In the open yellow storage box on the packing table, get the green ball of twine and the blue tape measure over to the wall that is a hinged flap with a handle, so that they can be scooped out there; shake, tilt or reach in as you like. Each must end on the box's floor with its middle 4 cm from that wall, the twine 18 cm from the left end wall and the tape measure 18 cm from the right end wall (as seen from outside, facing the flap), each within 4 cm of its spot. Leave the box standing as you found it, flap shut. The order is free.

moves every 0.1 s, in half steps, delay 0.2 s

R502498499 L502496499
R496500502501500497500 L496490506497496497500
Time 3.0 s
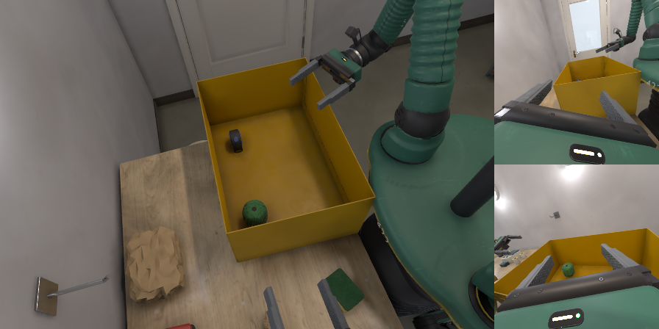C556 R527667411417517447446503584110e588585413 L512672287474512596590540519110e571601239

R485504505504502494500 L487478515491488495500
R472510510509504490500 L478466529485482491500
R462514513511504484500 L472460541479476487500
R454518514512506482500 L470460551478474486500
R452524515513506481500 L472464556479472483500
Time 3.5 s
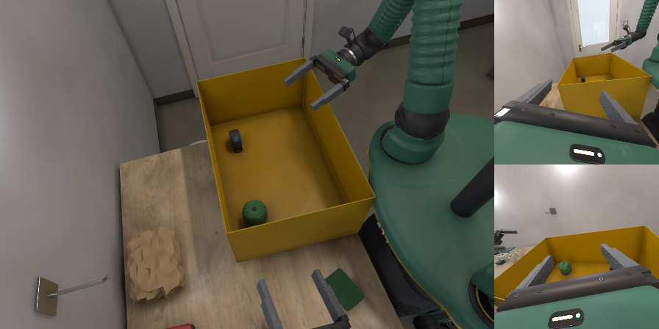C556 R523669413418524449448502585110e587584411 L508668291466521592590537525110e575594245

R452528515513506481500 L475468562481470482500
R450530516513508481500 L478472564484470483500
R453534517513508479500 L480476568486470484500
R455538516513508479500 L481480570486468484500
R456542515513510479500 L482484574488466483500
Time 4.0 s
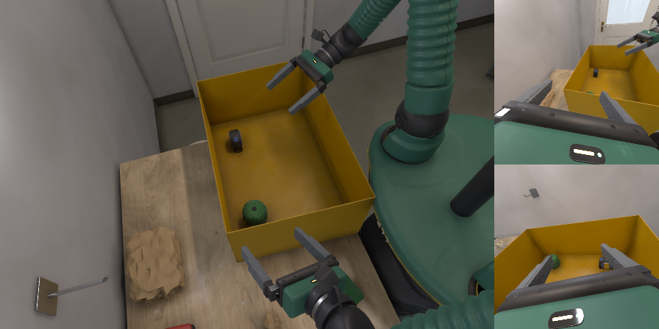C556 R509677417421543456452502588110e582583407 L500660308449542575586528542110e590580267

R458548514513510479500 L484488577491466484500
R460552513511510480500 L486494581493466485500
R463552510511508480500 L484500582496464486500
R468546508511508480500 L485506579498466486500
R475538507512508482500 L491512572499470487500
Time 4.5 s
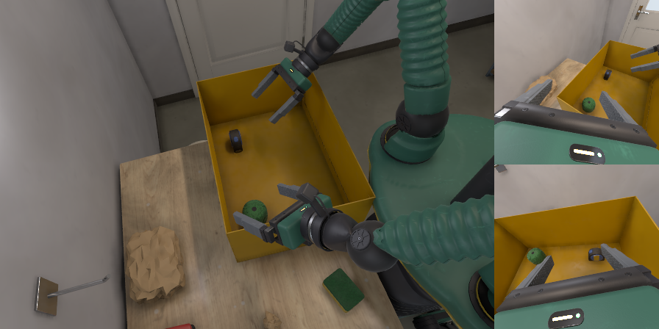C556 R497690421428561466459502591110e575584407 L495658328437556554573521565110e602576280

R476534506510508483500 L489512568499470492500
R478534505509508481500 L491524568499468487500
R476536506508506479500 L492536569500466485500
R476536504510506478500 L492548565499466483500
R475532507510506478500 L493556558499468483500
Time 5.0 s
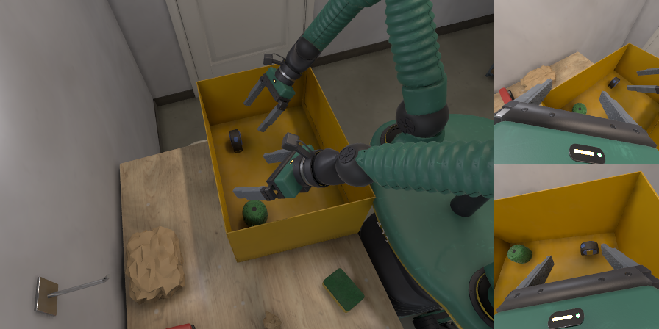C556 R490701423439575476465501594110e568587408 L492663347431565533553514584110e593578283

R476528506510508478500 L496566545498468481500
R478526505508508479500 L498572534499468478500
R479526503508506479500 L500574520501470478500e424558536
R479524503508506479500 L501576508501472478500e432558528
R479522503509506476500 L503576501501472478500e440558527
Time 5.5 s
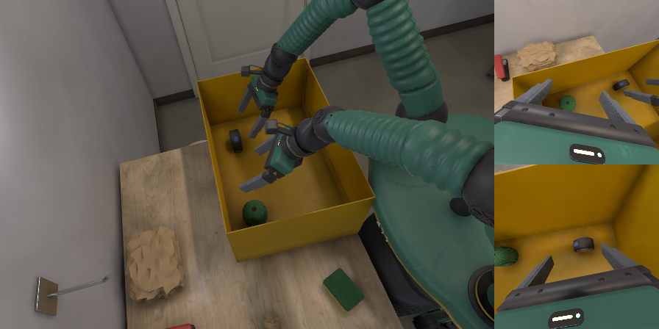C556 R483710425454587485470501596110e557590405 L490680360438577512528507596110e571589292

R480520504507506477500 L504574494503472477500e444560523
R482518504508506479500 L504572489502472475500e450558516
R486518502507506482500 L504568485504472474500
R487514501506504484500 L505566482504474474500
R490510502505502487500 L506564480505474476500
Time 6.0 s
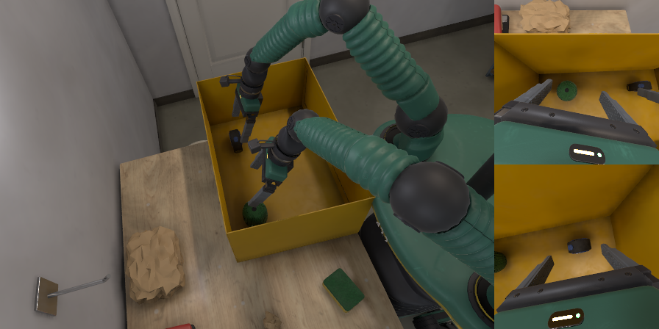C556 R477717426472596492475500597110e543597397 L490701360455589499503503600110e555604298

R494504501504502489500 L506558480505476476500
R498502501501502493500 L505550478505478478500
L505536482506484484500
L504520489504490489500
R504496498 L503506497
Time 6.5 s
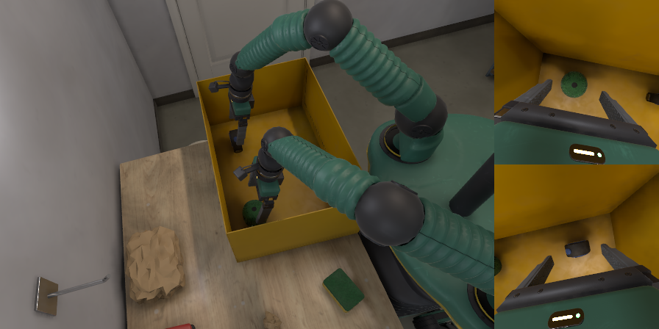C556 R474720427482598495478500597110e535602392 L490717355477597495481500598110e546617298

hold
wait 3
R504494498 L503494497
R505492496 L505494496
hold
L504496498
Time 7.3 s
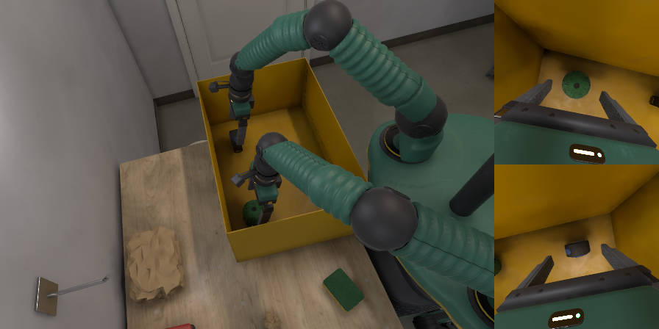C556 R474720427481598495478500597110e535602393 L491719354480598496478500598110e545620298

hold
hold
R496526500500502500500 L498526496
R489554500 L493554494501498497500
R487568499502502499500 L489568494
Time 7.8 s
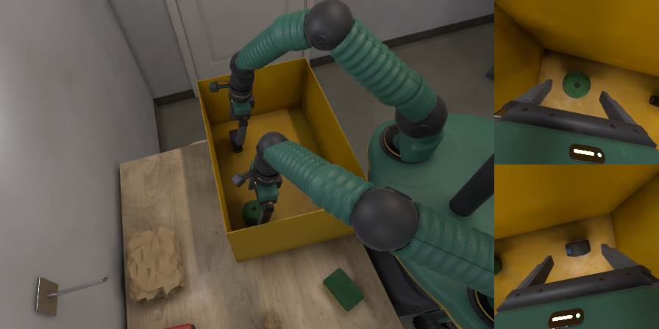C556 R474720427481598495478500597110e535602392 L491719354480598496478500598110e545619297

R488564497 L489564494499500498500
R493546494 L494548496
R497528499 L498528496
R501510497 L501512497
L501502497
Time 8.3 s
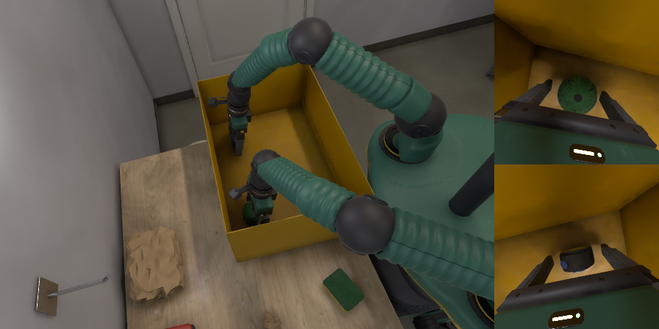C556 R471736427482598496479500598110e528612395 L488735353482598495478501597110e541630300

hold
R502496499
R502496499501500502460 L502496499501500502460
R502496499501500502460 L502496499500500500460
R502496499500500500460 L504496498500500500460
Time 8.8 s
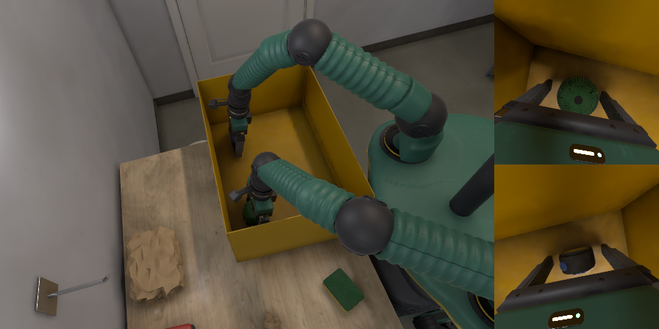C556 R471737426482598496479500598110e527613395 L488736353482598495478500597109e541631300

R502496499500500500460 L504498498500500500469
R504496498500500500473
hold
hold
Le492518486
Le485532472
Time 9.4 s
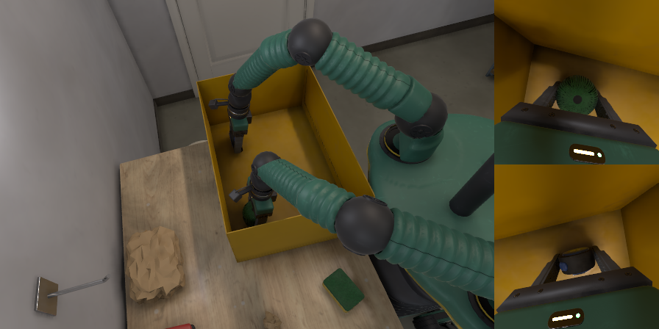C556 R471737426482598497479499598071e528613395 L488736353482598495478501597072e541631300

Le483542466
Le483546472
Le486548473
R504494498 L504496500e488550477
R521482497 L521482508502500499500e494526481
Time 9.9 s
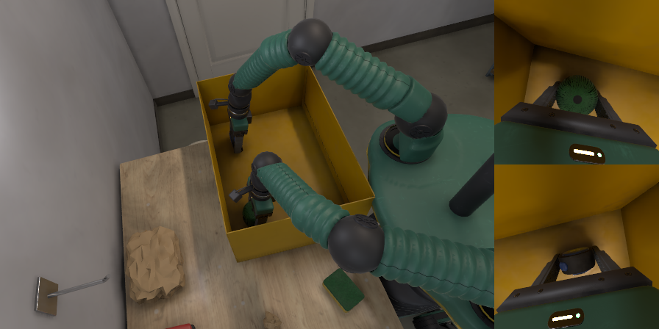C556 R471737426482598497479500598071e528613395 L488736353482598495478501597072e537638294

R545466497501500497500 L541468519503500497500
R580460497501500493500 L570462534502500495500
R606464497502500490500 L593466546502500490500
R618474495501500488500 L604476552503500488500
R620484495501500487500 L605484554503500488500
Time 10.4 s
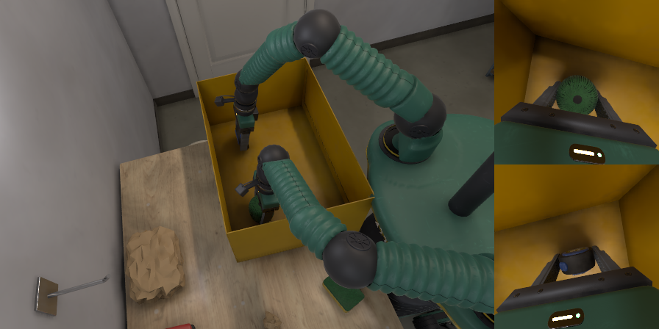C556 R480732426484599497479499598071e532606394 L495732357484599497477500597072e536641290

R618494495502498486500 L606494556503500488500
R619500497502498486500e529476507 L605500554503502488500
R612506496501500488500 L598508548503502488500
R601512495500500491500 L588512544503500492500
R581518495 L571518536
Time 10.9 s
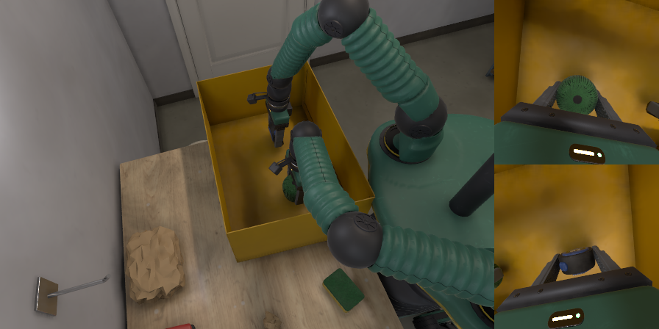C556 R510730425494600499478499598071e543595394 L522729372494600499478500597072e538639298

R562520496 L553520527e504530529
R542518496 L533520516e500534515
R524514496 L521516508e499530507
R512506497 L510508502
R505500498
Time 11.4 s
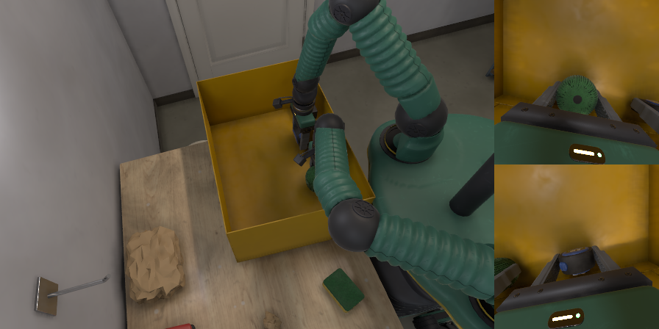C556 R529735425497600499478500598071e547594400 L539735381497600500478499597072e539644305

hold
hold
R504498498500500500525 L504498498499500498525
hold
R502498499
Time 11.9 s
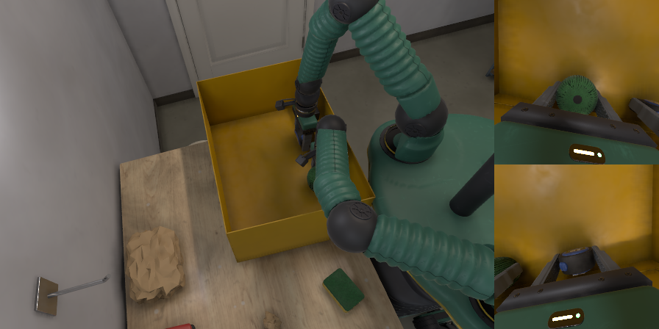C556 R530736425497600500478500598071e547595402 L540736381497600500478499597072e539646306

hold
hold
L501496497
R499488498 L499484498501500502500
R497472497 L494462496
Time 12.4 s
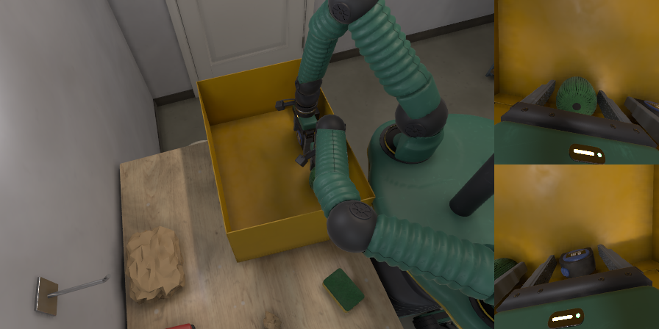C556 R530737425497600500478500598096e547595402 L540736381498600500478500597097e539646306

R492452497499500503500 L486436493499500503500
R485434496 L475414489498502505500
R476422495498500505500 L467404484498506510500
R466420493497502508500 L454406477498516514500
R458422495499506512500 L446414472497524519500
